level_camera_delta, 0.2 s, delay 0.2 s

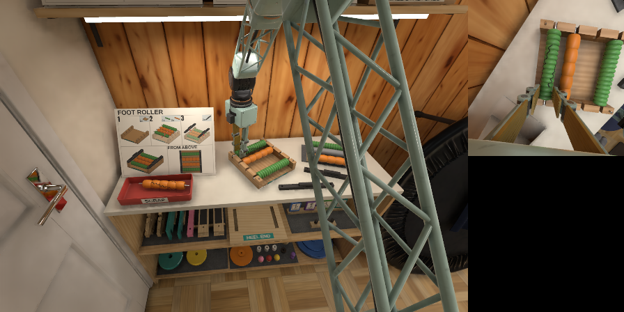R 27 598 753, 0 100 0, 56 0 -83, 34. Base. Head -5 40. Camera 665, 0 64 77, 100 0 0

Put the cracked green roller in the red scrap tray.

R494447489501502500466 E499500
